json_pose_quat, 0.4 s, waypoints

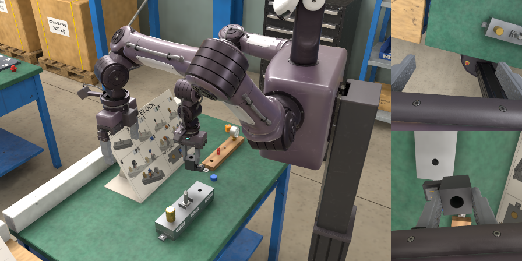R 419 -40 169, 0 -1 -100, 100 3 0, 38. L 429 343 468, 0 0 -100, 0 -100 0, 110. Base. Camera -108 1040 1064, 36 -76 -54, -91 -41 -2
{"right": {"position": [0.419, -0.040, 0.169], "rotation": [0.003, 0.697, 0.717, -0.002], "gripper": 0.038}, "left": {"position": [0.429, 0.343, 0.468], "rotation": [0.000, 1.000, 0.000, -0.002], "gripper": 0.110}, "base": [0.000, 0.000, 0.000]}

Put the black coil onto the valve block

{"right": {"position": [0.392, 0.066, 0.175], "rotation": [0.000, 0.763, 0.646, 0.000], "gripper": 0.029}, "left": {"position": [0.428, 0.343, 0.468], "rotation": [0.000, 1.000, 0.000, -0.001]}}
